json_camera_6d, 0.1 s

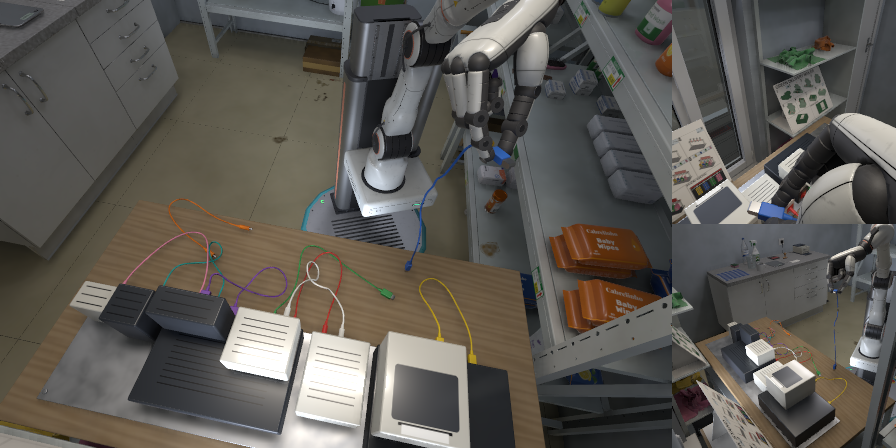R 223 -109 465, 13 92 37, -95 22 -21, 1, tips 21 49 176, 23 81 178, 9 64 89, -14 61 79, -31 59 72. Base. Camera 810, 5 -57 -82
{"arm": {"position": [0.223, -0.109, 0.465], "rotation": [0.274, 0.322, -0.906, -0.952, 0.222, -0.208], "gripper": 0.001, "thumb": [0.021, 0.049, 0.176], "index": [0.023, 0.081, 0.178], "middle": [0.009, 0.064, 0.089], "ring": [-0.014, 0.061, 0.079], "little": [-0.031, 0.059, 0.072]}, "base": [0.000, 0.000, 0.000]}

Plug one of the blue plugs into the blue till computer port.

{"arm": {"position": [0.223, -0.109, 0.465], "rotation": [0.274, 0.322, -0.906, -0.952, 0.222, -0.208], "gripper": 0.000, "thumb": [0.024, 0.067, 0.170], "index": [0.026, 0.062, 0.171], "middle": [0.009, 0.064, 0.089], "ring": [-0.015, 0.061, 0.080], "little": [-0.031, 0.059, 0.072]}, "base": [0.000, 0.000, 0.000]}
